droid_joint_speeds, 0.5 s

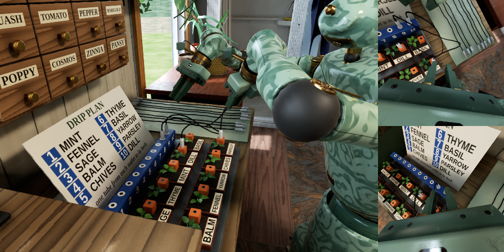R joints 112 29 -67 99 -139 92 2, 683 -49 170, 55 38 -74, 61 -79 5, 22. L joints 133 31 -83 122 -110 81 23, 502 -3 170, 29 -46 -84, -77 -63 8, 21. Torso joints 86. Base. Camera 566 760 463, 8 -89 -44, -100 -9 -1

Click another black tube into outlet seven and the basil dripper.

[0.00, 0.00, 0.00, 0.00, 0.00, 0.00, 0.00, 0.80, 0.00, 0.00, 0.00, 0.00, 0.00, 0.00, 0.00, 0.81, 0.000, 0.066, -0.060, -0.022]
